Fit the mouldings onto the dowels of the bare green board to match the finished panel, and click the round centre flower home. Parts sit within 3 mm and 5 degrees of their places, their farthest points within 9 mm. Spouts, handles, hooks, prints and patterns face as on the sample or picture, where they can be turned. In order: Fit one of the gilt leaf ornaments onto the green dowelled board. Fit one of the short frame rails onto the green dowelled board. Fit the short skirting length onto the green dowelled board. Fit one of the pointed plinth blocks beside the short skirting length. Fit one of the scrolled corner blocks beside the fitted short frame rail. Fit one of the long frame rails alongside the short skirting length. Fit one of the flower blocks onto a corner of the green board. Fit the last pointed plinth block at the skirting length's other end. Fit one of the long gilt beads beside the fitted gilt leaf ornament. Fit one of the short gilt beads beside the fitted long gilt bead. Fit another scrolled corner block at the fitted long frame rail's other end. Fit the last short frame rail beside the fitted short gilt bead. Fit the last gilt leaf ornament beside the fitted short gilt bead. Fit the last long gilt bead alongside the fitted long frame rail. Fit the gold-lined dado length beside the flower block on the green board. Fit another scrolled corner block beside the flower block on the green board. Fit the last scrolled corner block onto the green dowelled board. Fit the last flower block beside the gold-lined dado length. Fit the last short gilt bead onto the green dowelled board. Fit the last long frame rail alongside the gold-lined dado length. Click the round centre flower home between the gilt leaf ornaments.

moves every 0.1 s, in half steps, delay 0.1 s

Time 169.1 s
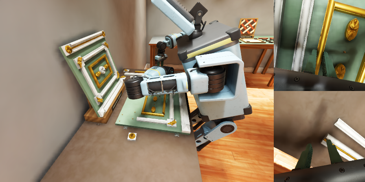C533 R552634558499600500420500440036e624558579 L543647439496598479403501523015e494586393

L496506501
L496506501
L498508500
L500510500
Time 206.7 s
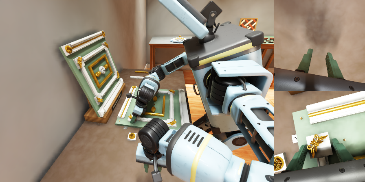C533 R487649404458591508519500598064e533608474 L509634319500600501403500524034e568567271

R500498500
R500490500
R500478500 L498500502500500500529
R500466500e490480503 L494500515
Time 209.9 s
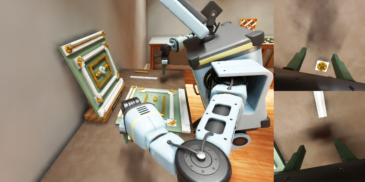C533 R557635534499600499518501598072e630562556 L491638354501600501401501515063e528572287

R503500506
R500500500
hold
R500500500500500498500
hold
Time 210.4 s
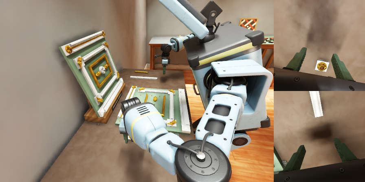C533 R558635536499600499518501598072e632562556 L491638354501600501401501515063e528572287

B501498500
B504492500
B507484500
B510476500
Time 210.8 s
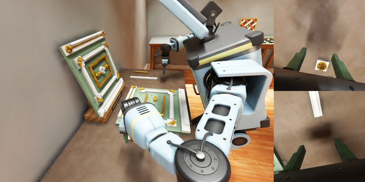C533 R558634537500600499518501598072e631562557 L491639355501600501401500515063e528572288

B512471501
B513470501
B513472500
B511477500
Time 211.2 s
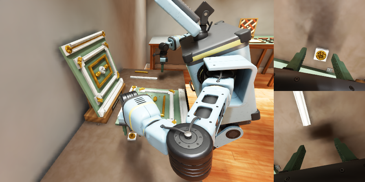C533 R555635550500600499518501598072e628562570 L488638368501600501401501515063e526572300

B507484500
B503492500
hold
hold
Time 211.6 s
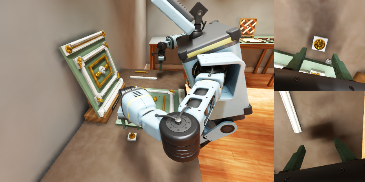C533 R553635558500600499518501598072e627562578 L487638376501600501401501515063e524572309

hold
hold
hold
hold
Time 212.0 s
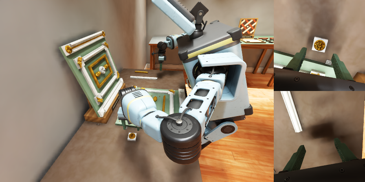C533 R553635557500600499518501598072e627562577 L487639375501600501401501515063e524572308

hold
L500524498
L500544498
L500548498
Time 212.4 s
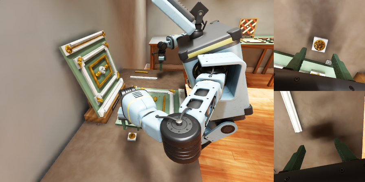C533 R554635557500600499518501598072e627562577 L487640375501600501401501515063e524573308

L498540498
L500524500
hold
hold
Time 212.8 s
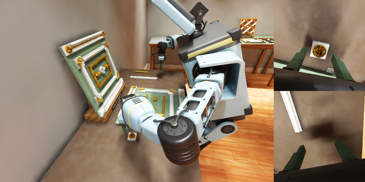C533 R553635557500600499518501598072e627562578 L486649375501600501401501515063e523576309

hold
hold
L500504498
L500510498
L500512500
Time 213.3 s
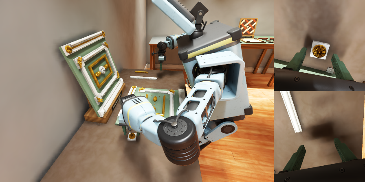C533 R554635557500600499518501598072e627562578 L487649375501600501401501515063e524576309

L500512500500500502500
L500512500
L500510500
L498510500
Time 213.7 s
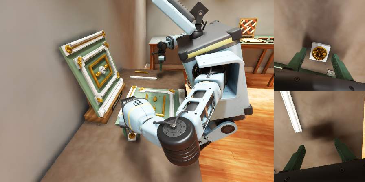C533 R554635557500600499518501598072e627562578 L487652375500600501401500515063e524577309

L500512500
L500512500
L500512500
L500508500
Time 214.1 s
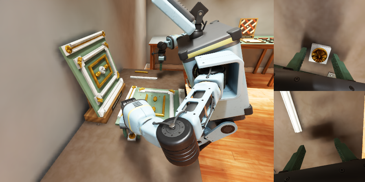C533 R554635557500600499518501598072e627562578 L487654375500600501401500515063e523577310

hold
hold
L500500500500500500471
hold
hold
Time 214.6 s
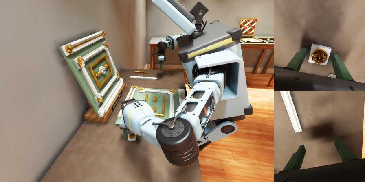C533 R554635557500600499518501598072e627562578 L487655375500600501401500515058e523578310

hold
L500496500
L500484500
L500468500
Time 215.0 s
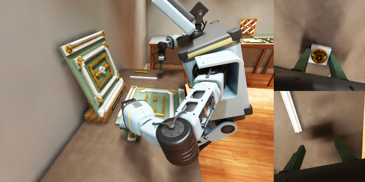C533 R554635557500600499518501598072e627562578 L487655375500600501401500515044e523578310

L500452500
L497446504
L487448520500502500500
L471456540500504498500e460486532
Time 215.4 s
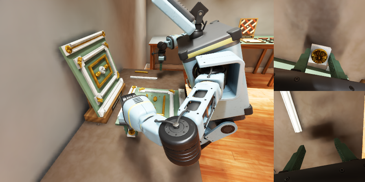C533 R554635557500600499518501598072e627562578 L487647375500600501401500515044e524575309

L452468565500506498500e437492557
L440480583500506500500e427500574
L437498587500506500500e428504582
L440512583500506500500
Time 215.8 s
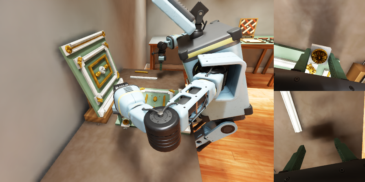C533 R553635557499600499518501598072e627562578 L477638388501600501402500519044e512574319

L452522565500506502500
L469526542
L486528516500502502500
L496524503
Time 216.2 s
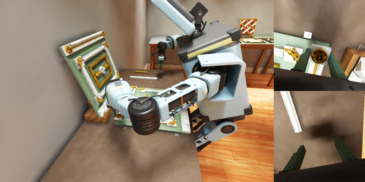C533 R553635558500600499518501598072e627562578 L467641401501600501402501522044e502576334

L500514500
hold
hold
hold
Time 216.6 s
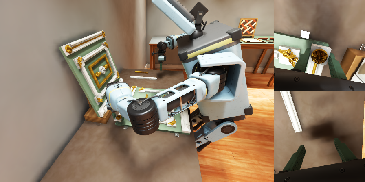C533 R554635557500600499518501598072e627562578 L466646403500600501403500523044e502578335

L500504498
L500508498502500500500
L500512500
L500510500
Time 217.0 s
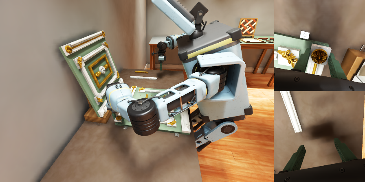C533 R554635557500600499518501598072e627562578 L466647402500600501403500523044e502578334

L500510502
L500508502
L501508504
L500508502
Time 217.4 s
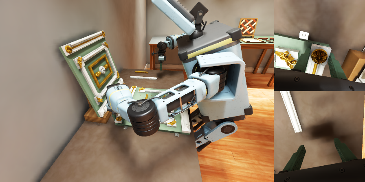C533 R554635557500600499518501598072e627562578 L466649403500600502403500523044e502579335

L502508502
L502508500
L500510500
L500512500
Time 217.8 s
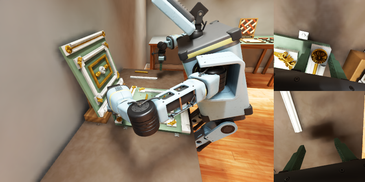C533 R554635557500600499518501598072e627562578 L466650403500600502403500523044e502580335

L500516500
L500518500
hold
hold
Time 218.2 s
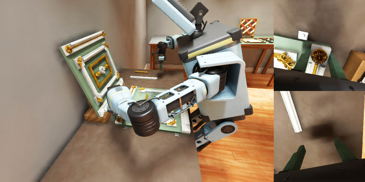C533 R554635557499600499518501598072e627562578 L466651403500600501403499523044e502580335

L500508500
L500502500500500500519
L500500500
hold
hold
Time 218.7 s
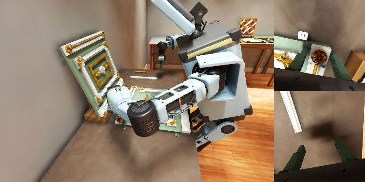C533 R554635557500600499518501598072e627562578 L466651403500600501403500523059e502580335

R498500502500500500462 L500498500
R489500508 L498488500
R474500516500502500500 L498478500
R455500526 L500466500
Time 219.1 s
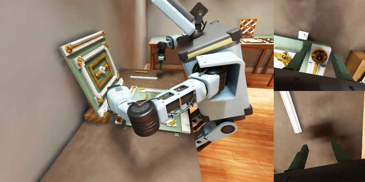C533 R553635558500600499518501598049e626563578 L466650403500600501403500523063e502580335

R440500536500504500500 L501460496
R425502546502504500500 L508456487
R414506554502504500500 L517456474
R409510557500506500500 L528468454
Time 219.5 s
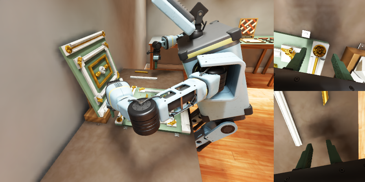C533 R542635564500600499520501598034e615568580 L466643402500600501403499523063e502577333

R408512555500506502500 L538480436e540482440
R420520549502504502500 L550486421e557482426
R431530543 L557484410
R450540533502502500500 L560486405
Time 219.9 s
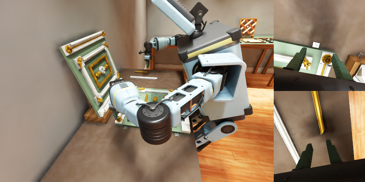C533 R521638577500600500524500597034e598575581 L475636389499600501403499523063e511573320

R467544523e461516493 L558490405
R483546512502502502500e479508497 L558494405
R494542503 L558496405500502498500
R500528500 L560500405
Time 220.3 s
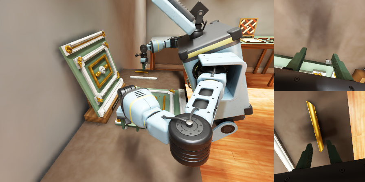C533 R512645582500600500525500597034e589579580 L486634371499600502403499523063e531570304

L558500407
L552502418498500498500
L543502430
L531502447
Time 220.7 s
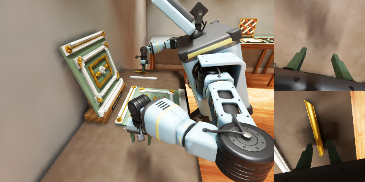C533 R512650582499600501525499597034e589580580 L500634349500600501403499524063e554568294

L523502463
L512502482
hold
hold
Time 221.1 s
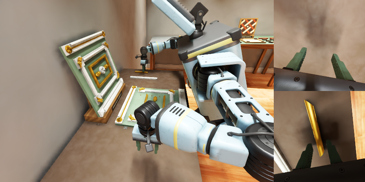C533 R512650582499600501525499597034e589580580 L505634341500600501403500523063e565566292

hold
R500504498
R500508498
R500510498
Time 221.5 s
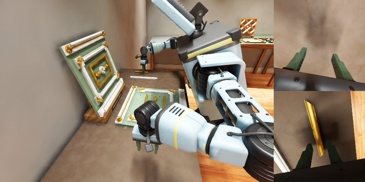C533 R512650582499600501525499597034e589580580 L505634340500600501403500523063e564566292

R500510500
R500510500
R500510500
R500510500
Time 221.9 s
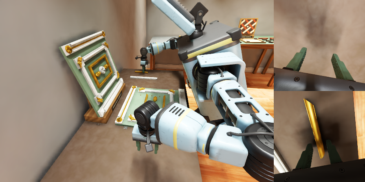C533 R512653582499600501525500597034e588581580 L505634341500600501403500523063e564566292

R500508500
R500508500
R500508500
R500506500
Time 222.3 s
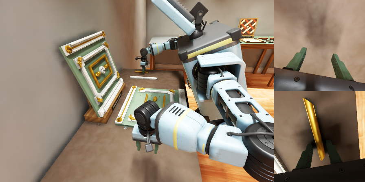C533 R512654582499600501525500597034e588581579 L505634341500600501403500523063e564566292

hold
hold
hold
R500500500498500500473
hold
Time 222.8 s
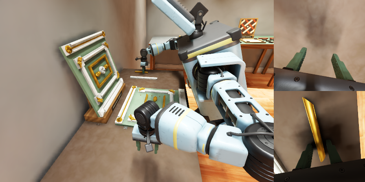C533 R512655582499600501525500597034e588582579 L505634341500600501403500523063e564566292

hold
hold
hold
hold
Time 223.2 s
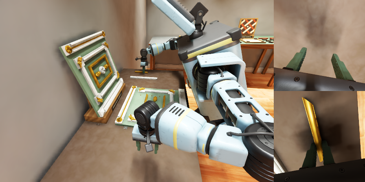C533 R512655582499600500525500597015e588582579 L505634341500600501403500523063e564566292

R500492500
R500478502502500500500
R500462500
R500450500
R501446492500494500500
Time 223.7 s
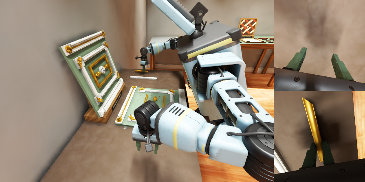C533 R512652582499600501525500597015e589580580 L505634341500600501403500523063e564566292

R501452480500484498500
R503460463500470500500
R505470445500456500500
R505478429500444500500
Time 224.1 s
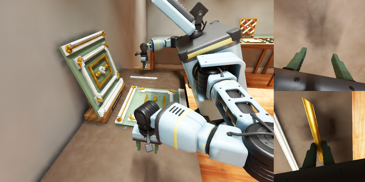C533 R512641579499600501517499599015e590577580 L505634341500600501403500523063e564566292

R505484415498432498500
R508488406498426498500
R507492404500426500500e486498498
R507494404500424500500e479498497
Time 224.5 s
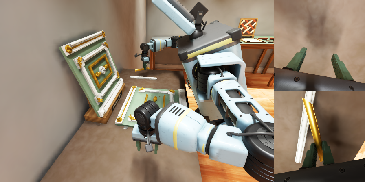C533 R514636560499600501465499594015e590577580 L505634341500600501403500523063e564566292

R507494404498424500500
R507496404498426500500
R508498406500426500500
R507498404500424500500
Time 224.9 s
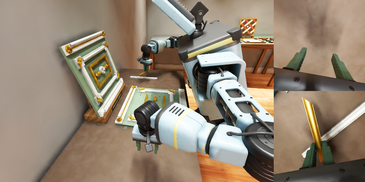C533 R516635542499600500424499565015e584578579 L505634340500600501403500523063e564566292

R507498404500424498500
R508500406500424500500e441512478
R508502406500426500500e438510476
R507502404498426500500e433512469
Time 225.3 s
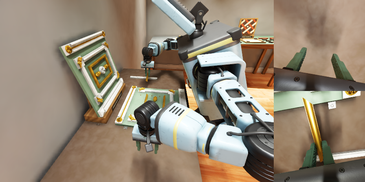C533 R519635519499600500400499506015e573582575 L505634341500600501403500523063e564566292

R507504404498424500500e430514461
R508506406500424500500
R507506404500424500500
R507506404500426500500
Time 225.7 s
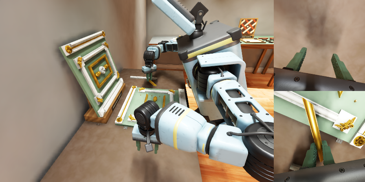C533 R521636500499600500410499457015e557585567 L505634341500600501403500523063e564566292

R507508404500426500500
R508510412500430500500
R506514423498438500500
R504520437498450500500
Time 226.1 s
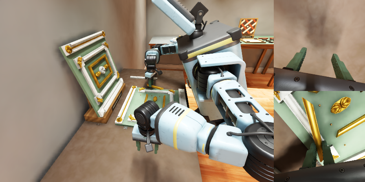C533 R523637480499600500447500415015e542588553 L505634341500600501403500523063e564566292

R504524455500464500500
R503526473500478500500
R501528490e497508492
R502522500
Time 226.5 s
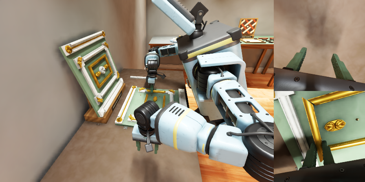C533 R524642467499600500480500402015e536591544 L505634340500600501403500523063e564566292

R500510502
hold
hold
hold
R500502500
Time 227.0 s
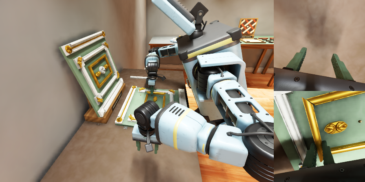C533 R524645467499600500481499402015e536592544 L505634341500600501403500523063e564566292

R500506500
R500510500
R500512500
R500512500
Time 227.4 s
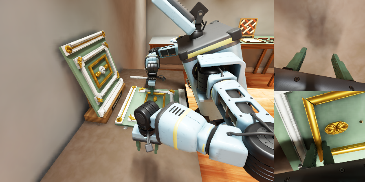C533 R524647467499600500480500402015e536592544 L505634341500600501403500523063e564566292

R498508498
R497506496
R499506496
R500508498
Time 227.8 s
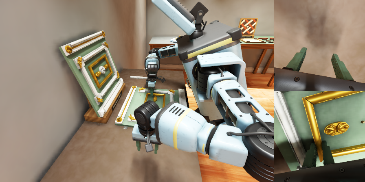C533 R524649467499600500480499402015e537593544 L505634341500600501403500523063e564566292

R500508500500500498500
R500510500
R500510500
R500514500
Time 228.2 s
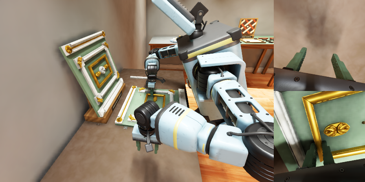C533 R523650466500600500481499402015e537594543 L505634341500600501403500523063e564566292

R500518500
hold
hold
R500506500
R500500500500500500519
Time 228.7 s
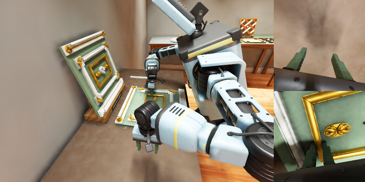C533 R524651466500600500480500402015e537595543 L505634341500600501403500523063e564566292

hold
hold
hold
R500498500
